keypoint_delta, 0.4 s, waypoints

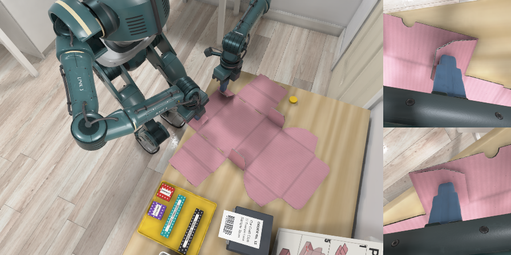R -13 845 493, 12 99 11, 69 -17 71, 0. L 91 814 601, -10 99 -9, 69 13 71, 0. Base. Camera 865, -3 88 47, 100 4 0

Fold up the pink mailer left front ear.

R500509499497500496503499503 L500537499500501500493499494 B500500500
